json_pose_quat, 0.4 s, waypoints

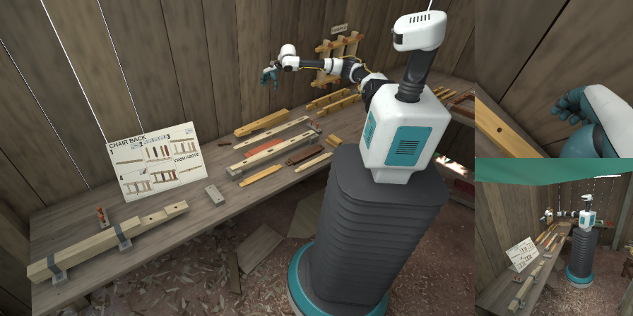R 444 -618 307, 0 3 -100, 80 -60 -2, 72, tips 15 3 125, 21 90 126, 4 90 125, -12 91 122, -28 92 108. Base. Camera 371 816 1019, 15 -74 -65, -99 -15 -6
{"arm": {"position": [0.444, -0.618, 0.307], "rotation": [0.015, -0.895, -0.445, -0.006], "gripper": 0.072, "thumb": [0.015, 0.003, 0.125], "index": [0.021, 0.090, 0.126], "middle": [0.004, 0.090, 0.125], "ring": [-0.012, 0.091, 0.122], "little": [-0.028, 0.092, 0.108]}, "base": [0.000, 0.000, 0.000]}

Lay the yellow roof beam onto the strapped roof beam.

{"arm": {"position": [0.432, -0.630, 0.145], "rotation": [0.005, -0.931, -0.366, -0.002], "thumb": [0.015, 0.003, 0.124]}}
